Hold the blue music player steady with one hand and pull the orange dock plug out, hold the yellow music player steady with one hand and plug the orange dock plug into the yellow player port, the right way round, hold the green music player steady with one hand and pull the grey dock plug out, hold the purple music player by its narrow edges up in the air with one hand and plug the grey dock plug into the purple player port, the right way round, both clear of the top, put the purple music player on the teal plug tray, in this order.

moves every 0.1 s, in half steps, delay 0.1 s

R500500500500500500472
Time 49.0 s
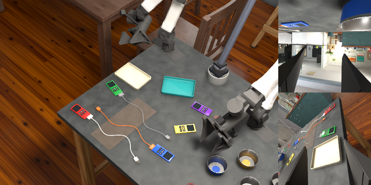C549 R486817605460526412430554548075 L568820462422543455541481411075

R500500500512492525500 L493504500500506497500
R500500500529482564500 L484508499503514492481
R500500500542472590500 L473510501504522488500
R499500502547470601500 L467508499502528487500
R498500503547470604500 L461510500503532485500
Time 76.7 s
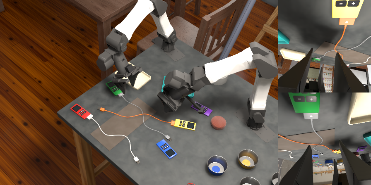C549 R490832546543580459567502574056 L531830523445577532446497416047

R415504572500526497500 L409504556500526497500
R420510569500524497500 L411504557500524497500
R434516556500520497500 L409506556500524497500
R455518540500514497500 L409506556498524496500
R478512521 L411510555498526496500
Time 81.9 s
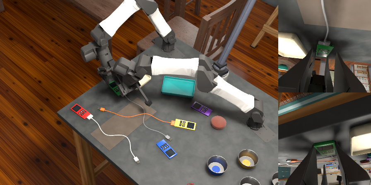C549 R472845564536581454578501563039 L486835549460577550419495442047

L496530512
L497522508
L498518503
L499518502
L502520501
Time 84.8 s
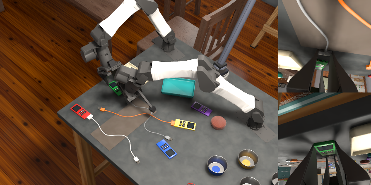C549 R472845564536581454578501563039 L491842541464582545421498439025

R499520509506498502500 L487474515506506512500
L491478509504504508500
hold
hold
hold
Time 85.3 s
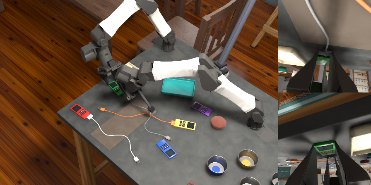C549 R472845564536581454578501563039 L490840543461578549419496441025

R500514503503498500517 L513468495499500504500
R503510500500498500500 L531450483499498504500
R502506497 L558444477500494503500
R503498500 L575448470500488503500
R507474500 L586464468500486503500
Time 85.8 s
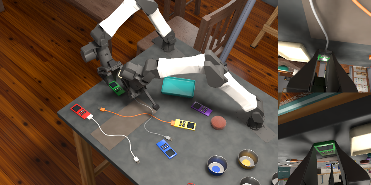C549 R472845564536581454578501563039 L496833541460577549420496440025

R517448497499498502500 L593474468500488500500
R542434488496496502500 L597482470500488500500
R571440479496494499500 L597482473500488500500
R593462472497492498500 L602482473500488500500
R601482468500492497500 L600480472500490500500
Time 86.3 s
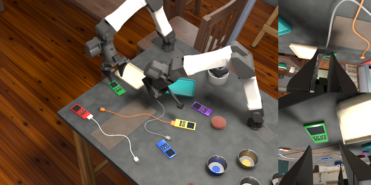C549 R480834562538580454576501565056 L519827534455577544426496432025

R605494469501492498500 L602482473500490500500
R603496467500492500500 L602484473500488500500
R599496469500492500500 L600484475500488500500
R597498470500492500500 L599484474500488500500
R599498469500492500500 L603484475500488500500
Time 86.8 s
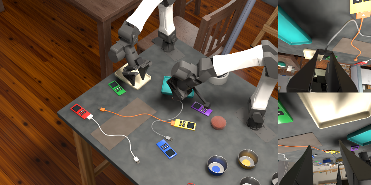C549 R505832554542580457571500570056 L544822528451577540433496426025

R601498471500492500500 L606488474501490498500
R599498469499492502500 L605488476500490497500
R602500469500492500500 L603490475500488497500
R601504468500492500500 L583492480
R601506468501492498500 L560498484501494498500
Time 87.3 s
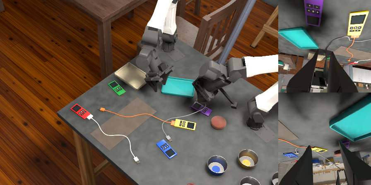C549 R531832546546579460566500575056 L569817522447577536440496420025

R603502465498492499500 L535500492
R601502463498492499500 L517502497
R602504462500492500500
R597508463500492500500
R579512470500492500500
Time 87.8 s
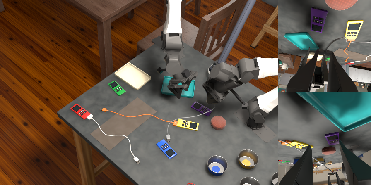C549 R556833537549579463560500580056 L577816520446577535442496419025

R557514479
R530510489
R512504494
R503500495498500499500
hold
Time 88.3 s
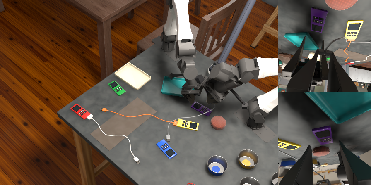C549 R568835533551579465558499582056 L577816520446577535442496419025

hold
R504518498
R500532497500500497500
R500538500
R500534500500500497500
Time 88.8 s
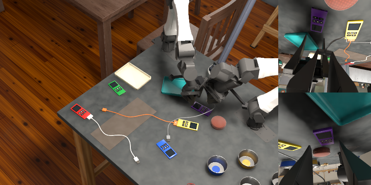C549 R568837532551578464558500582056 L577816520446577535442496419025

R500528500
R500522500
R498518499
R496516499
hold
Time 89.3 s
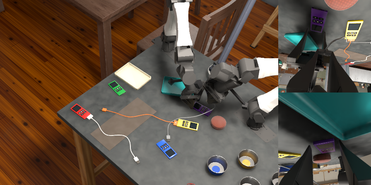C549 R568843532552577463558500582056 L577816520446577535442496419025

hold
R500510503501500498460
R500510503501500498460
R500510503500500500460
R499510504502500501490
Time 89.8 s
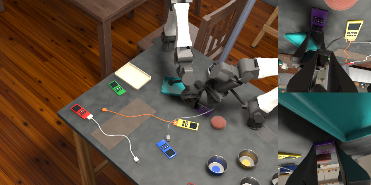C549 R568843532553576463558500582039 L577816520446577535442496419025

R495510504503500500490
R495510504503500500490
hold
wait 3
R494478505502500501500
R489448509500500503500 L505504503
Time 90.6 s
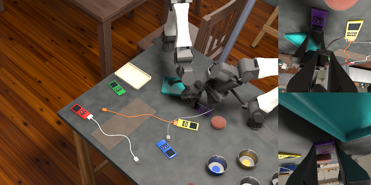C549 R568843532553576463558500582039 L577816520446577535442496419025

R477426523 L500508517
R465418536 L495512535501502496500
R449434552496498499500 L491516552
R441454566 L488518560502500497500
R436474577 L489518561
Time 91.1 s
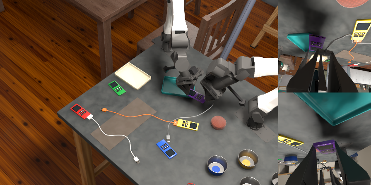C549 R559829541552577463557501582039 L575818528448578536441497419025

R438482579498498499500 L488518562502500497500
R449488562 L488516562
R466490542 L488514560501500498500
R484494523 L489508551
R495496511 L491504538
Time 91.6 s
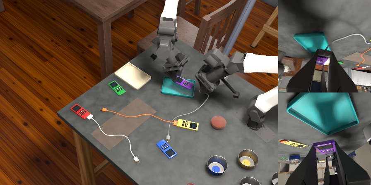C549 R546826556552577463556501583039 L573823543450578536441500419025

L492500521
hold
hold
L498496503502500501500
L495496504
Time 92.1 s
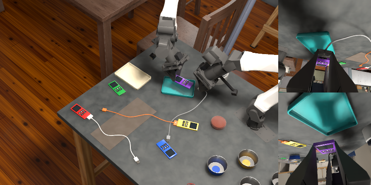C549 R546826556552577463556501583039 L572823546450578536441500419025

L487496508502502504500
L479496510
L475496512502502504500
L475496512
L480496511
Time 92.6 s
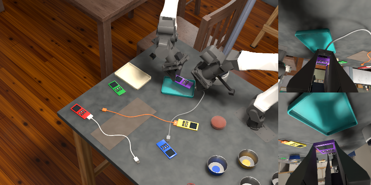C549 R546826556552577463556501583039 L568823547449577537440499420025

L484496509
hold
hold
L495494504
hold
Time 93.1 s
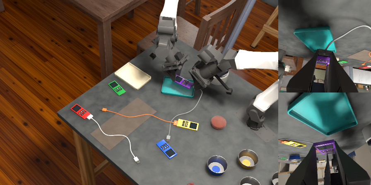C549 R546826556552577463556501583039 L567824548449577537440499420025

hold
hold
L494498505
L493500507
L490500508
L490498508503500500500
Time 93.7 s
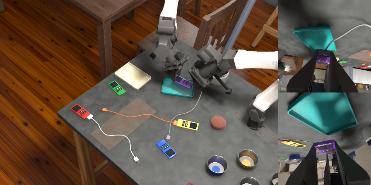C549 R546826556552577463556501583039 L566824549449577537440499420025

L489496509
L490496510
L490496508
hold
hold
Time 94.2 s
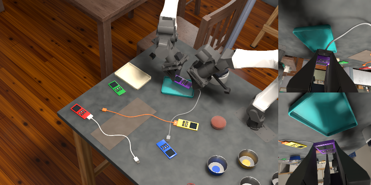C549 R546826557551578464557501582039 L565824549450578537440500420025

R509490494495496494500 L482484515506500509500
R515486489491494491500 L471472521510500514500
R521480483488494486500 L461460529514500522500
R526474477484492484500 L450446536518500530500
R537470472481488482500 L440432544524500536500
R544462465476486478500 L429416553531500543500
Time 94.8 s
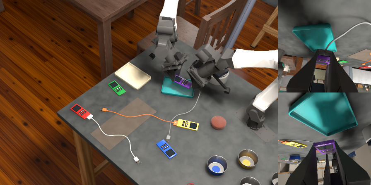C549 R546826556553577464556501583039 L564824550448577537441499420025

R555452456471482472500 L413390566537502555500
R568440448464478468500 L392360578543504567500
R581428440459472461500 L376330589551504577500
R593418433452468457500 L364302600559504587500
R595416434453468455500 L364298600559504590500
